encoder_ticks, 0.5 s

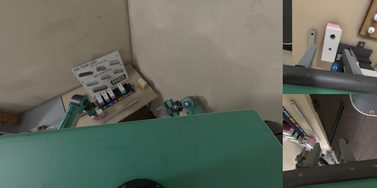R joints -21 24 -5 130 -120 87 -101, 316 -160 185, 4 67 -74, -82 -40 -41, 44. L joints -7 31 -10 115 30 -100 142, 393 331 108, -1 -1 -100, 86 51 -1, 60. Torso joints 855. Base. Head -6 61. Camera 118 -7 828, 49 -5 -87, -11 -99 0
1814,2317,1997,3522,677,3033,896,44,1967,2402,1937,3358,2390,907,3663,60,855,0,0,2048,1979,2737

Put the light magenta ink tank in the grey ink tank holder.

1814,2317,1997,3522,677,3032,896,44,1960,2392,1927,3316,2372,951,3647,60,855,0,0,2048,1980,2737
